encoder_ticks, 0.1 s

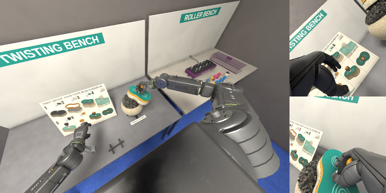R joints 28 65 -46 105 69 -31 35, 516 -239 269, 3 51 -86, 99 8 9, 17, tips 13 33 101, 18 64 105, 3 62 103, -11 66 102, -23 70 92. L joints 16 51 -59 116 -21 -42 69, 468 148 192, 43 -6 -90, -84 32 -43, 41, tips 12 -12 104, 20 -66 106, 5 -67 105, -8 -34 55, -18 -33 50. Torso joints 927. Base. Head -31 52. Camera 116 -42 790, 53 -32 -79, -52 -85 0
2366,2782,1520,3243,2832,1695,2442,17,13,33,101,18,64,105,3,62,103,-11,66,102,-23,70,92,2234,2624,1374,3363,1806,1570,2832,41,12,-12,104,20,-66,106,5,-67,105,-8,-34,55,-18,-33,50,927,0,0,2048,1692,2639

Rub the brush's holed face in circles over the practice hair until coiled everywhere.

2430,2708,1510,3204,2818,1614,2458,1,15,57,90,18,58,105,4,53,101,-11,67,102,-23,70,92,2237,2623,1374,3359,1809,1573,2832,42,12,-12,104,20,-66,106,5,-67,105,-8,-34,55,-17,-33,49,927,0,0,2048,1693,2639
